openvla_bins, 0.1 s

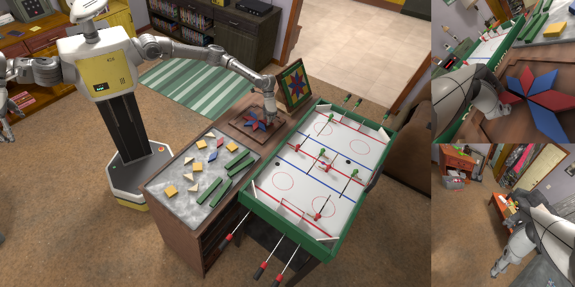R -733 -63 947, 0 63 77, 5 77 -63, 104, tips 9 -10 133, 25 112 135, 7 113 135, -11 113 131. L 300 -133 1525, 0 65 76, -24 -74 63, 18, tips 15 -27 134, 16 -74 136, 7 -48 70, -11 -45 62. Base. Camera 1129, 0 -64 -77

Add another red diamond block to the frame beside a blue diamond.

128 128 128 128 128 128 255 128 128 128 128 128 128 128 128 128 128 128 128 127 128 128 128 128 128 9 128 129 128 128 128 128 128 128 128 128 128 128 128 128 128
